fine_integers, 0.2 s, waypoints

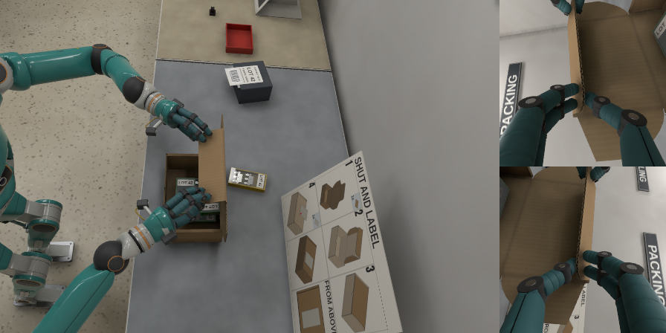R 674 -123 207, 78 62 1, -12 13 98, 4, tips 0 -13 146, 12 8 146, -12 8 147. L 673 52 202, 79 -61 1, 12 14 -98, 6, tips 0 10 145, 12 -13 147, -12 -14 148. Base. Camera 658 -545 1045, 13 52 -85, 99 -3 13
67383,-12323,20722,6413,16896,15712,367,0,-1264,14603,1151,807,14595,-1151,819,14675,67284,5249,20220,-6425,16898,-15553,574,0,956,14467,1151,-1260,14709,-1152,-1395,14793,0,0,0

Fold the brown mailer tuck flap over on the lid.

66088,-13075,21663,9083,18870,16037,3055,0,-2502,14534,1152,2213,14664,-1152,2262,14654,66240,6045,20719,-9264,18777,-15883,3266,0,2336,14568,1151,-2745,14586,-1152,-2650,14548,34,11,1
